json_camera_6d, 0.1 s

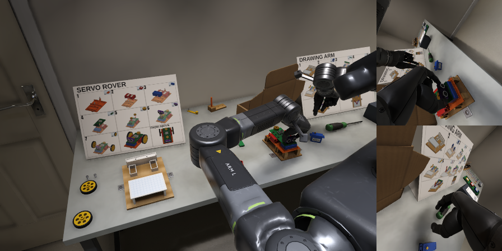R 559 -66 1025, 4 82 57, 72 -42 55, 36, tips 15 22 124, 24 72 125, 6 72 125, -10 40 66, -22 39 60. L 398 46 923, -5 56 82, -96 21 -20, 24, tips 15 -20 124, 16 -72 125, 6 -45 63, -11 -43 56, -22 -42 51. Base. Camera 667, -4 -82 -57
{"right": {"position": [0.559, -0.066, 1.025], "rotation": [-0.690, -0.389, 0.611, 0.723, -0.421, 0.548], "gripper": 0.036, "thumb": [0.015, 0.022, 0.124], "index": [0.024, 0.072, 0.125], "middle": [0.006, 0.072, 0.125], "ring": [-0.010, 0.040, 0.066], "little": [-0.022, 0.039, 0.060]}, "left": {"position": [0.398, 0.046, 0.923], "rotation": [0.291, 0.798, -0.528, -0.956, 0.214, -0.202], "gripper": 0.024, "thumb": [0.015, -0.020, 0.124], "index": [0.016, -0.072, 0.125], "middle": [0.006, -0.045, 0.063], "ring": [-0.011, -0.043, 0.056], "little": [-0.022, -0.042, 0.051]}, "base": [0.000, 0.000, 0.000]}

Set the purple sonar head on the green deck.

{"right": {"position": [0.559, -0.066, 1.024], "rotation": [-0.690, -0.388, 0.611, 0.723, -0.422, 0.547], "gripper": 0.035, "thumb": [0.015, 0.022, 0.124], "index": [0.024, 0.072, 0.125], "middle": [0.006, 0.072, 0.125], "ring": [-0.010, 0.040, 0.066], "little": [-0.022, 0.039, 0.060]}, "left": {"position": [0.398, 0.046, 0.923], "rotation": [0.288, 0.796, -0.533, -0.956, 0.210, -0.204], "gripper": 0.009, "thumb": [0.017, -0.045, 0.117], "index": [0.018, -0.048, 0.118], "middle": [0.006, -0.045, 0.063], "ring": [-0.011, -0.043, 0.056], "little": [-0.022, -0.042, 0.051]}, "base": [0.000, 0.000, 0.000]}
